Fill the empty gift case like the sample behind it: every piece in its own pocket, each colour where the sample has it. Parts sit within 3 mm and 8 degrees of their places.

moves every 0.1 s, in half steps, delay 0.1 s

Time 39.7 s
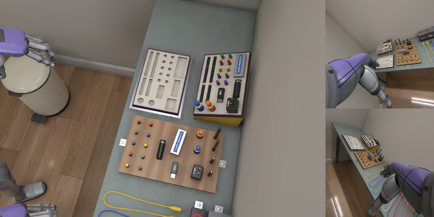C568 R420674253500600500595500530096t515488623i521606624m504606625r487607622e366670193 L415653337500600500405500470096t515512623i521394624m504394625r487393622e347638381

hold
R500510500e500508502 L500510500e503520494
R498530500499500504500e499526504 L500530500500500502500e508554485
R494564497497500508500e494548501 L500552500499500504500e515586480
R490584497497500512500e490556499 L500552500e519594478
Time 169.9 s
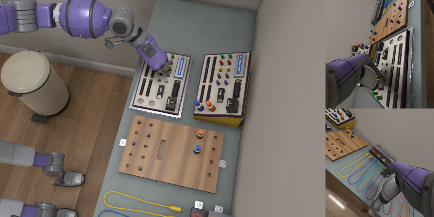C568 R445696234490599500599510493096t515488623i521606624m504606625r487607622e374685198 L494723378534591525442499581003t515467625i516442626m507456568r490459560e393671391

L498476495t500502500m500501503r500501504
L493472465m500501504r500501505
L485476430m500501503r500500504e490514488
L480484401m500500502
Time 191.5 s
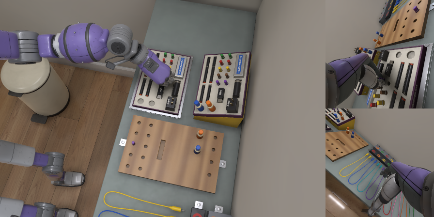C568 R445696234490599500599510493096t515488623i521606624m504606625r487607622e374685198 L497723365535591523431508572000t515464625i516443626m507456568r490459560e392685372

Lt500502500i500497500
L500498500t500503500i500497500
L500488500t500505500i499495500m500500502r500501502
L497476496i499497500r500501504e501502498
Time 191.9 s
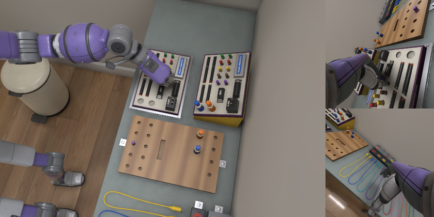C568 R445696234490599500599510493096t515488623i521606624m504606625r487607622e374685198 L497723365535591523431508572003t515466625i516440626m507456568r490459560e392685372

L486472471502502501500t500502500m499499503r500501505
L471474441502506501500m499500502r500500504
L460482418504508502500m500500502
L454490408504506502500m500500502
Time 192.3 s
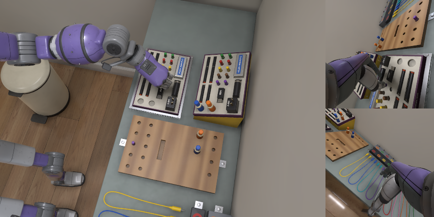C568 R445696234490599500599510493096t515488623i521606624m504606625r487607622e374685198 L494718359535591523432508573008t515469625i515437626m506456571r490460565e390687371

L450496399504506504500m500500502r500500501e473524460
L451498400503508504500m500500502e476522454
L452500403503508504500e478520454
L450504402503508504500m500500501e478518454
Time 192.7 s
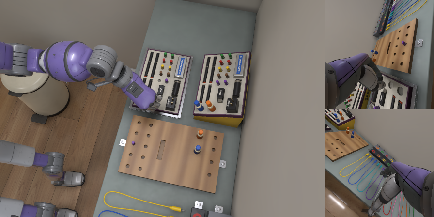C568 R445696234490599500599510493096t515488623i521606624m504606625r487607622e374685198 L485717339535591524436504577008t515469625i515437626m506456573r490460566e385691364

L450510399504508504500e477518451
L453512405504508502500e477516451
L458518414504506502500
L466526434502504501500e484508474
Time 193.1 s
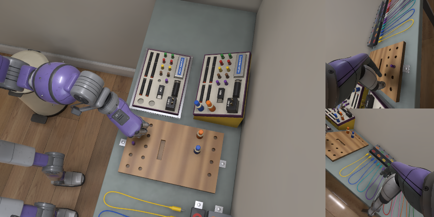C568 R445696234490599500599510493096t515488623i521606624m504606625r487607622e374685198 L475718319534591524440501580008t515469625i515437626m506456574r490460566e381694354

L483528462502504501500e491500496
L493530488
L500518500
hold
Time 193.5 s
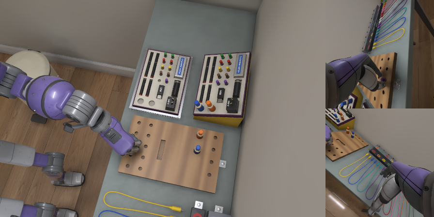C568 R445696234490599500599510493096t515488623i521606624m504606625r487607622e374685198 L471723310534591525442499582008t515469625i515437626m506456574r490460566e378695351

hold
Li500500499
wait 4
L500502500t500494500i500503501
L502502501498498499500
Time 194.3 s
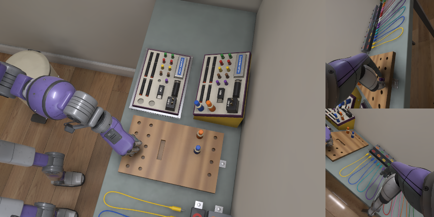C568 R445696234490599500599510493096t515488623i521606624m504606625r487607622e374685198 L471724310534591525442499582007t515469625i516437625m506456574r490460566e378695351

Lt500494500i500504500
L500502500t500494500i501507500
Lt500495500i501507500
L500500500t500498499i501504499
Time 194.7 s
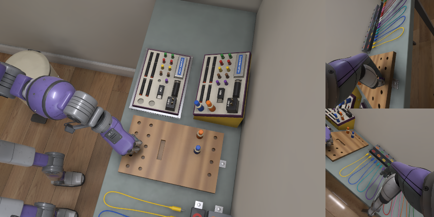C568 R445696234490599500599510493096t515488623i521606624m504606625r487607622e374685198 L471724310534591524442500581000t515463625i516441626m506456574r490460566e377695351

L500488500t501494497i501506497m500500499r500500499
L502474505t501491496i501508496m500500497r500500497
L511462528498500504500t501493498i501505498
L522464555496500509500t500495499m500500497r500500497
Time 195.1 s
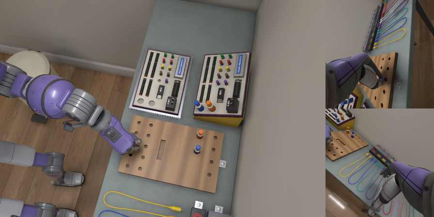C568 R445696234490599500599510493096t515488623i521606624m504606625r487607622e374685198 L471721311534591524442500581000t515462624i516443626m506456572r490460564e378695351

L533470581492500512500i501504499m500500497r500500497
L540482596491500513500m500500497r500499498
L541486603491500513500r500499498e537476556
L541490605491500513500e537474552
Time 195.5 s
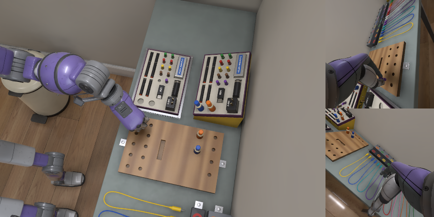C568 R445696234490599501599510493096t515488623i521606624m504606625r487607622e374685198 L477716328527594519442500581000t515462625i516442626m506456569r490459561e385692361

L540496605491500513500e537472547
L541498605491500513500
L541502603491500513500t501494498i501506498m500500499
L541504601492500512500t501493498i501507498r500500499
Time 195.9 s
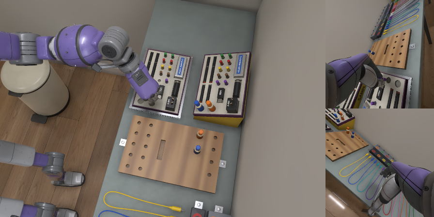C568 R445696234490599501599510493096t515488623i521606624m504606625r487607622e374685198 L485715349517598513442500581000t515462625i516442626m506456568r490459560e393686371

L534512588493498510500t501492498i501508498m500500498
L525520571495498506500m500500498r500499498
L513522538498500504500i501508497m500500498
L506516514m500500498r500499498
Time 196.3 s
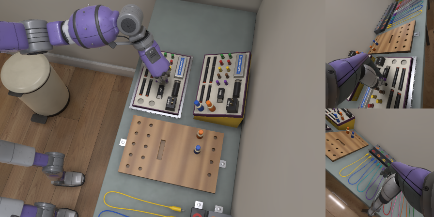C568 R445696234490599500599510493096t515488623i521606624m504606625r487607622e374685198 L490718364511599508441500581000t515462625i516442626m506456567r490459559e401679377

L502510501t501495498i500506498m500500499r500500499
L501504498i500505498m500500501r500500501
Li500505499r500501502
Lm500500502
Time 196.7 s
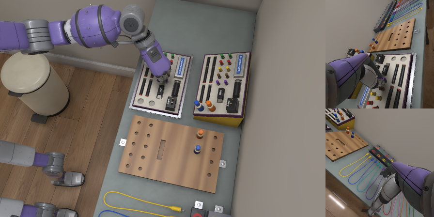C568 R445696234490599500599510493096t515488623i521606624m504606625r487607622e374685198 L491720366511599508442500581000t515462624i516442626m506456566r490458558e402679377

hold
hold
L496500503490496493500
L495502506483494485500
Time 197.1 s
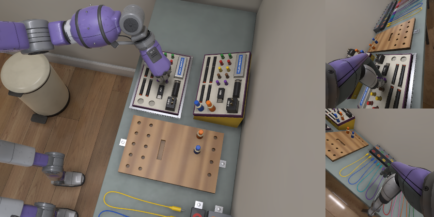C568 R445696234490599500599510493096t515488623i521606624m504606625r487607622e374685198 L491720366511599508442500581000t515462624i516442626m507456567r490459560e402679377

L496508509487494487500
L502510505494498495500
L506510505
L507506504501500498500
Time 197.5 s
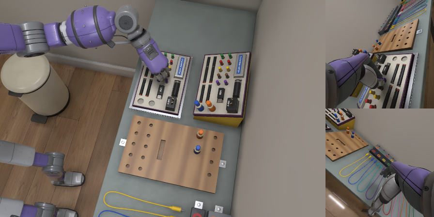C568 R444696234490599500599510493096t515488623i521606624m504606625r487607622e374685198 L491721367518598500439511579000t515462624i516442626m507456567r490459560e398681377

L500504500511500487500
L492504494520500474500
L488506492525500468500e439528483
L488506492524500470500
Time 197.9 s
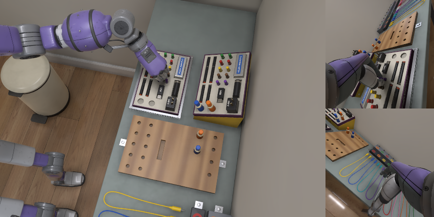C568 R445696234490599500599510493096t515488623i521606624m504606625r487607622e374685198 L491722367529595509441511580000t515462624i516442626m507456567r490459560e395683376

L492506494517500479500
L495506497
hold
L500502500
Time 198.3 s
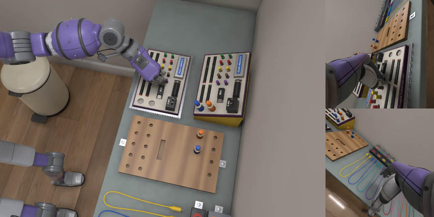C568 R445696234490599500599510493096t515488623i521606624m504606625r487607622e374685198 L490723367541590518442510581000t515462624i516442626m507456567r490459560e386686373

hold
hold
hold
L500502500t500498500i500503499
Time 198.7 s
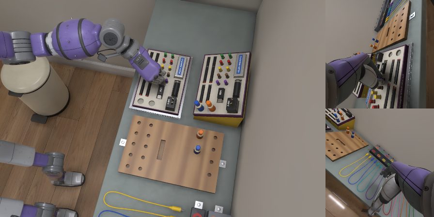C568 R445696234490599500599510493096t515488623i521606624m504606625r487607622e374685198 L490723367540590518442510581000t515462624i516442626m507456567r490459560e386686373

Lt501500500i500501500
Lt500501500i500499500
Lt500501500i500498500
Lt500502500i500497500
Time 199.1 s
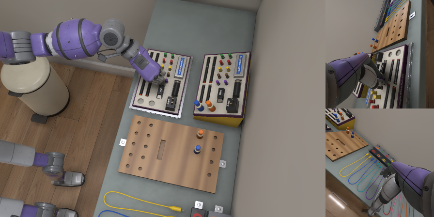C568 R445696234490599500599510493096t515488623i521606624m504606625r487607622e374685198 L490723367540590518442510581000t516463625i516441626m507456567r490459560e386686373

L500498500t500503500i500497500
L500488500t500508500i499493500m500500502r500501502
L502474496i499494499r500501504
L510458485499500502500t499506499m500499503r500501505
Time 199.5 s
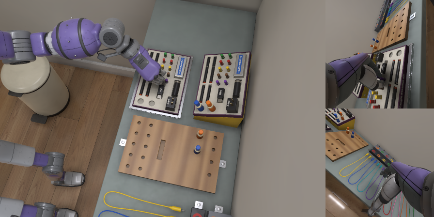C568 R445696234490599500599510493096t515488623i521606624m504606625r487607622e374685198 L490722367540590518442510581007t515468625i515436626m507456568r490459561e386686373

L521448470500500504500t500503500m500500502r500500504
L535448448500500504500m500500502
L545458431502500505500t500501500m500500502
L552472418501500507500r500500501e571500457
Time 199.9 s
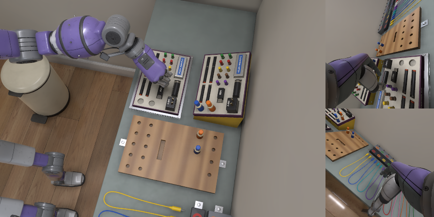C568 R445696234490599500599510493096t515488623i521606624m504606625r487607622e374685198 L495712359538591518442508581013t515473625i515433625m507456571r490460565e392685373

L555480416501500507500i500501500m500500502e573498447
L556486414501500507500i500501500
L556492414
L556498414500500504500m499501501
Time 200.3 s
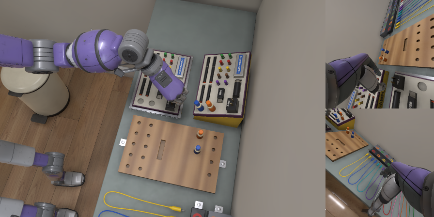C568 R445696234490599500599510493096t515488623i521606624m504606625r487607622e374685198 L507708342533592519441504581013t515473624i515434625m507456573r490460566e407684364

L553504415502500505500
L554510413501502507500
L552520418
L543530436500500504500e542476461
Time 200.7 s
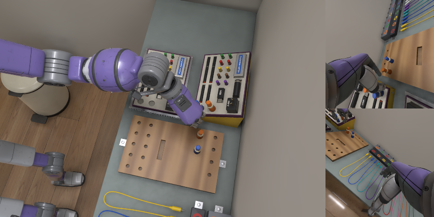C568 R445696234490599500599510493096t515488623i521606624m504606625r487607622e374685198 L517709327530593520442502581013t515473624i515434625m506456574r490460566e421680352

L528538458e529480478
L515538478
L504530493
L498520499
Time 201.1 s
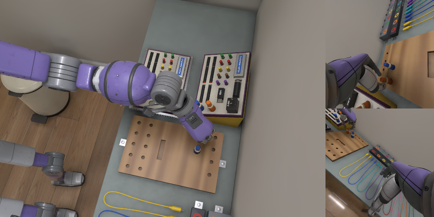C568 R445696234490599500599510493096t515488623i521606624m504606625r487607622e374685198 L524716317527594520442500581013t515473624i515434625m506456574r490460566e427676346

hold
hold
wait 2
L501502503t500496500i500505500
L501504503502502501500
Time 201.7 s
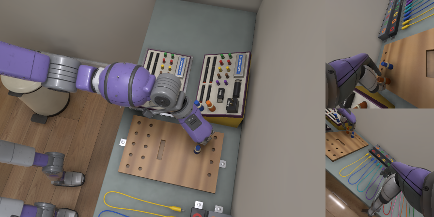C568 R445696234490599500599510493096t515488623i521606624m504606625r487607622e374685198 L523718317528594520442500581013t515473624i515434625m506457574r490460566e427677346

Lt500496500i500505500
L500502500t500496500i501505500
Lt500496500i501504500
L500498500t500496500
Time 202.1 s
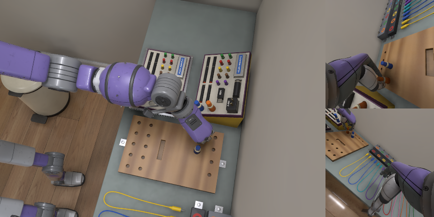C568 R445696234490599500599510493096t515488623i521606624m504606625r487607622e374685198 L523719317528594520442500582005t515468624i516440626m506457574r490460566e427676346

L500486500t500499500
L496470503t500496499i500506498r500500499
L480456517496500504500t500492497i501510496m501500497r500500497
L461450534493500510500t501489497i502512496
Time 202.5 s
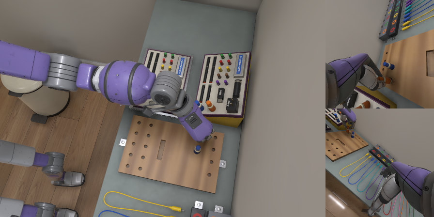C568 R445696234490599500599510493096t515488623i521606624m504606625r487607622e374685198 L523715317528594520442500582003t515467624i516442625m506457574r490460566e427676346

L438458552491500513500m500500497r500500497
L426470564490500515500t501489497m500500497r500500497
L414484574489500517500m500500497
L412492575487500518500m500500497r500500497
